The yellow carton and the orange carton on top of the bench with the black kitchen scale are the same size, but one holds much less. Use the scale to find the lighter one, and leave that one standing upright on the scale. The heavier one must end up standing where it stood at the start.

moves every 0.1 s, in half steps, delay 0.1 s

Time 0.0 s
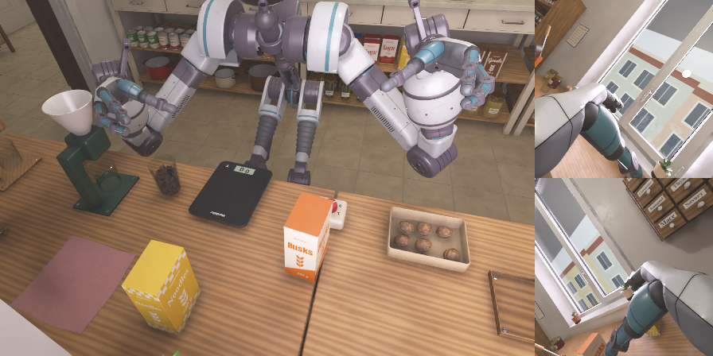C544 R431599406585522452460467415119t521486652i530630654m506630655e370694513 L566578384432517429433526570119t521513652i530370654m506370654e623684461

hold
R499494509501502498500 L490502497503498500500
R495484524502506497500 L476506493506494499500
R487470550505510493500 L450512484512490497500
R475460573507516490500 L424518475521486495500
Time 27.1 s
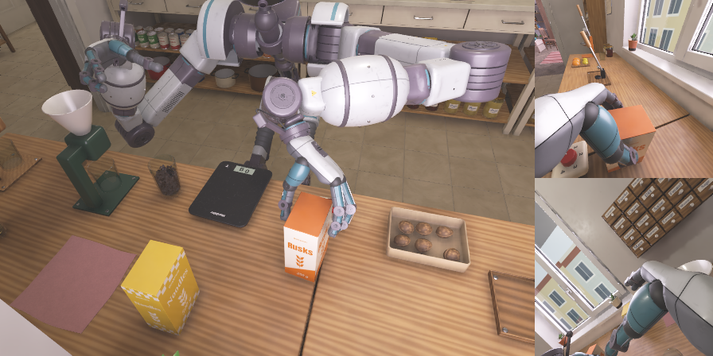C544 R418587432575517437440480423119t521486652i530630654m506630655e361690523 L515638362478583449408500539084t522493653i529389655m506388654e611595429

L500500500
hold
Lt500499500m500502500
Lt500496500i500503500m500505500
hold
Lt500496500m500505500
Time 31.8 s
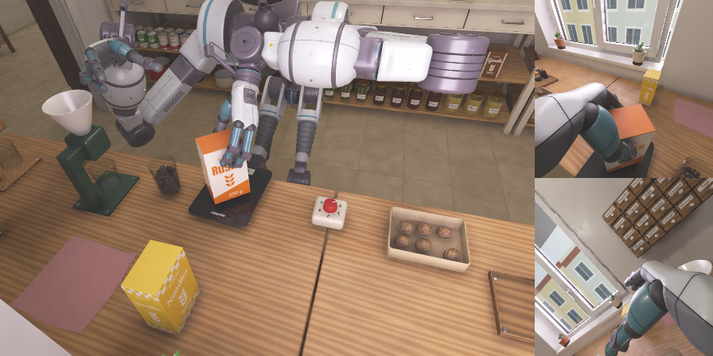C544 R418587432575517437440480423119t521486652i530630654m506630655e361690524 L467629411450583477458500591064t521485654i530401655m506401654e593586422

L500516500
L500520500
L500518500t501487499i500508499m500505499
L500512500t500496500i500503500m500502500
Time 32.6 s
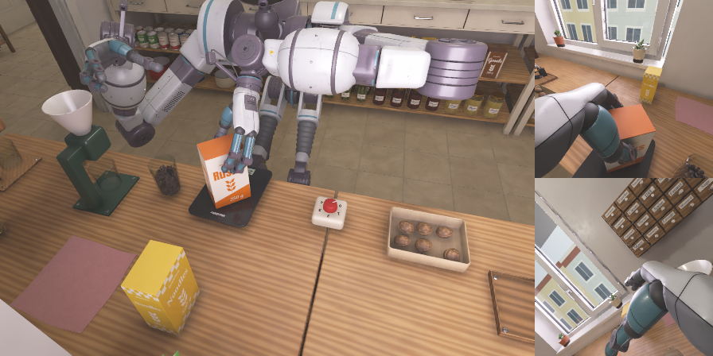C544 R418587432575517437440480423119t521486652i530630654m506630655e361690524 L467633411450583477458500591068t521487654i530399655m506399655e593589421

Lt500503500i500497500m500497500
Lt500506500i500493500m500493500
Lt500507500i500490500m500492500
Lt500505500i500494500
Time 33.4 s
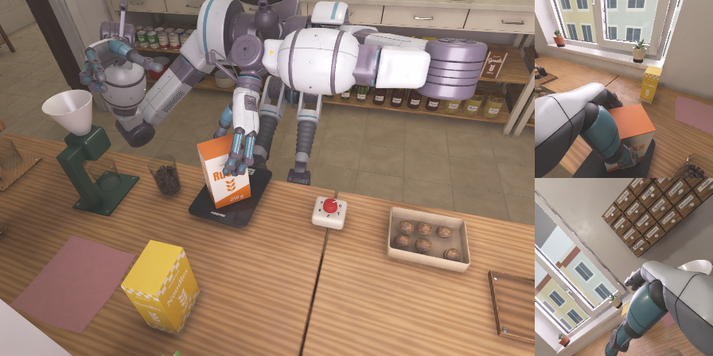C544 R418587432575517437440480423119t521486652i530630654m506630655e361690524 L467633411450583477458500591084t521495654i530390655m506390655e593589421

L504488501t500504500i500496500m500496500
L509472504t500508500i500492500m500492500e513482509
L517448507t500510500i500490500m500489500e521474515
L520430510t500511500i500489500m500489500e523468519
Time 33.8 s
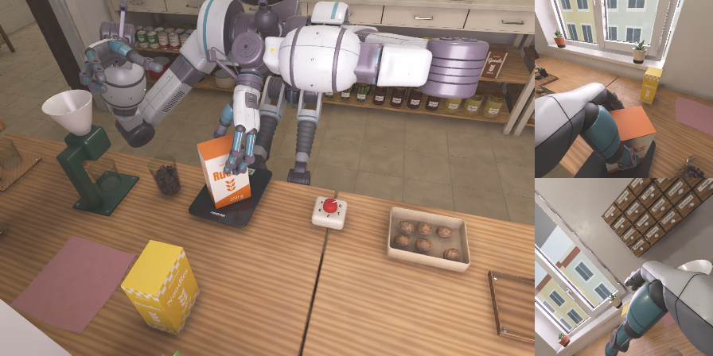C544 R418588432576517437440480423119t521486652i530630654m506630655e361690524 L468628412450583477458500591100t521502654i530382655m506382655e595586423

L528416513e531462525
L536412516e538462530
L543416519500500500500e544464534
L550422523e546472535
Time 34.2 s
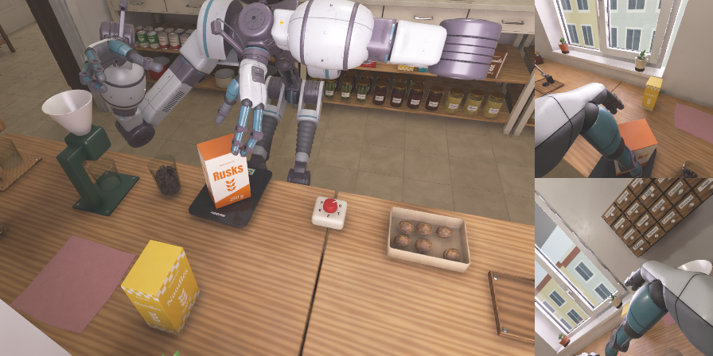C544 R418587432576517437440480423119t521486652i530630654m506630655e361690524 L474613414450583477458500591114t521509653i530375655m506375655e602578429

L551430524e550478536
L550440523e546482535
L540456516
L526470511
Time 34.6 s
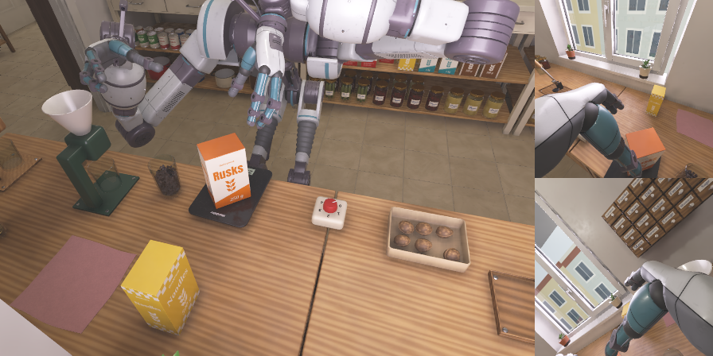C544 R418587432576517437440480423119t521486652i530630654m506630655e361690524 L485599419450583477458500591114t521509653i530375655m506375655e611575436

L513486507
hold
hold
L498500499
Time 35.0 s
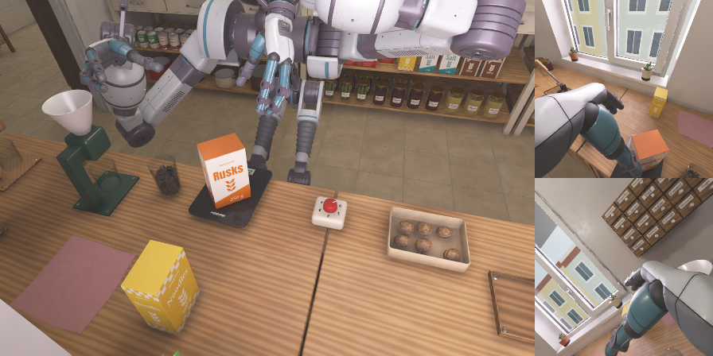C544 R418587432576517437440480423119t521486652i530630654m506630655e361690524 L487596420450583477458500591114t521509653i530375655m506375655e613574437

hold
hold
hold
hold
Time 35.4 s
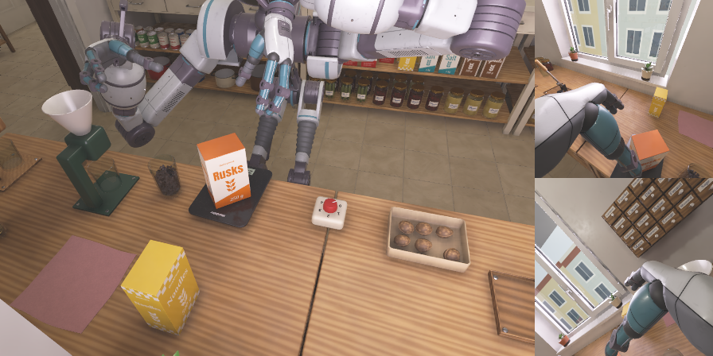C544 R418587432575517437440480423119t521486652i530630654m506630655e361690524 L487596420450583477458500591114t521509653i530375655m506375655e613574437

hold
hold
hold
hold
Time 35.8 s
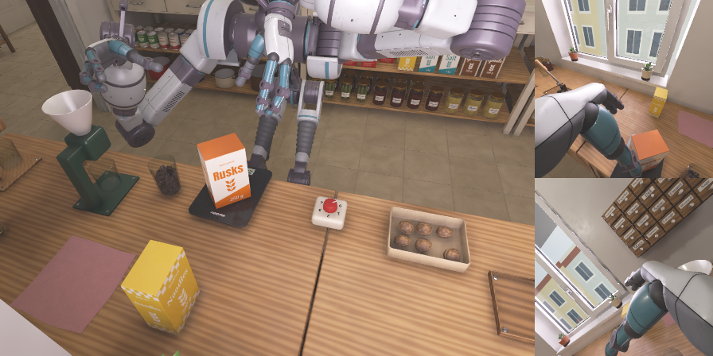C544 R418587432575517437440480423119t521486652i530630654m506630655e361690524 L487596420450583477458499591114t521509653i530375655m506375655e613574437

done
